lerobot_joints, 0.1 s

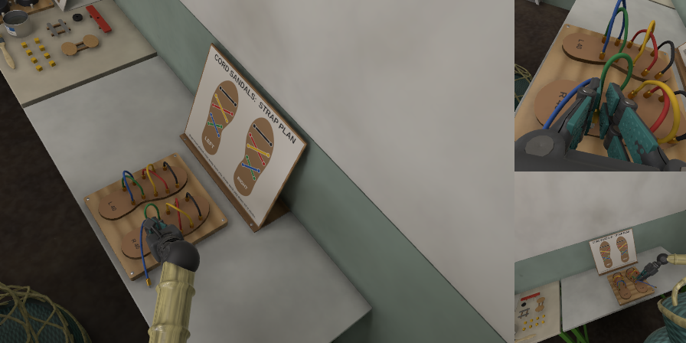R joints 109 66 70 123 -48 -46 -51, 612 -138 87, 2 77 -64, 100 -2 0, 11. Torso joints 513. Base. Camera 457 -715 1206, 37 43 -82, 83 -55 8
{"j1.pos": 109.4, "j2.pos": 66.2, "j3.pos": 70.4, "j4.pos": 122.5, "j5.pos": -47.8, "j6.pos": -45.8, "j7.pos": -50.8, "grip.pos": 9, "t1.pos": 512.6, "forward.pos": 0.0, "left.pos": 0.0, "turn_left.pos": 0.0}

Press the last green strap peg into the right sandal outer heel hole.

{"j1.pos": 109.3, "j2.pos": 66.0, "j3.pos": 70.2, "j4.pos": 122.6, "j5.pos": -48.0, "j6.pos": -45.3, "j7.pos": -50.6, "grip.pos": 0, "t1.pos": 512.6, "forward.pos": 0.0, "left.pos": 0.0, "turn_left.pos": 0.0}
